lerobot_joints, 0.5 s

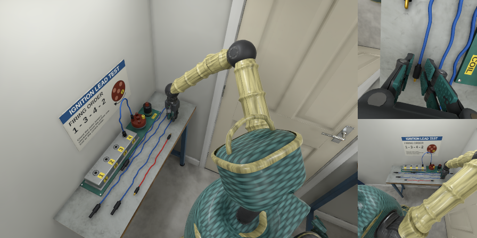R joints 128 24 15 98 -43 -40 -84, 772 -301 48, -1 0 -100, 94 35 -1, 26. Torso joints 671. Base. Camera 31 272 1129, 49 -42 -76, -62 -78 3
{"j1.pos": 128.3, "j2.pos": 23.8, "j3.pos": 14.6, "j4.pos": 97.9, "j5.pos": -43.3, "j6.pos": -40.3, "j7.pos": -84.3, "grip.pos": 23, "t1.pos": 670.9, "forward.pos": 0.0, "left.pos": 0.0, "turn_left.pos": 0.0}

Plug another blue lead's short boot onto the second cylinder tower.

{"j1.pos": 127.7, "j2.pos": 23.9, "j3.pos": 14.6, "j4.pos": 97.4, "j5.pos": -43.3, "j6.pos": -40.1, "j7.pos": -84.5, "grip.pos": 23, "t1.pos": 670.8, "forward.pos": 0.0, "left.pos": 0.0, "turn_left.pos": 0.0}
